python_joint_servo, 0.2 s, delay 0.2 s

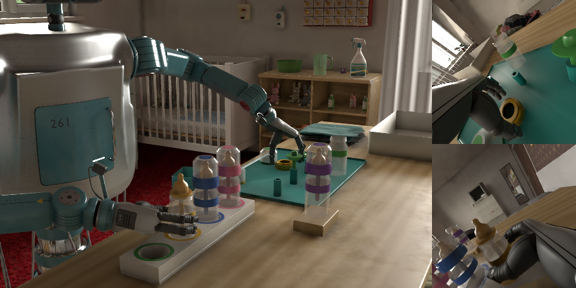R joints 43 34 -71 107 -19 -20 145, 478 43 875, 6 96 -26, 100 -6 0, 63, tips 15 7 124, 21 85 125, 4 85 125. L joints 114 123 -124 116 35 -60 75, 273 626 832, 0 0 -100, -48 -88 0, 72, tips 15 -3 125, 21 -90 125, 4 -90 125. Torso joints 264. Base. Camera 1260 -578 1291, -71 66 -25, 68 73 -1
right.servo_j([0.744, 0.597, -1.237, 1.870, -0.330, -0.342, 2.523])
right.gripper.move(0.063)
right.move_thumb(0.015, 0.007, 0.124)
right.move_index(0.021, 0.085, 0.125)
right.move_middle(0.004, 0.085, 0.125)
left.servo_j([1.998, 2.140, -2.172, 2.032, 0.618, -1.046, 1.307])
left.gripper.move(0.072)
left.move_thumb(0.015, -0.003, 0.125)
left.move_index(0.021, -0.090, 0.125)
left.move_middle(0.004, -0.090, 0.125)
torso.move(0.264)
base.move(0.000, 0.000, 0.000)

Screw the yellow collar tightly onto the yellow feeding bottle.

right.gripper.move(0.050)
right.move_thumb(0.015, 0.013, 0.124)
right.move_index(0.021, 0.077, 0.125)
right.move_middle(0.004, 0.077, 0.125)
left.servo_j([2.005, 2.129, -2.218, 2.013, 0.587, -1.019, 1.338])
left.move_thumb(0.015, -0.003, 0.124)
left.move_index(0.021, -0.091, 0.125)
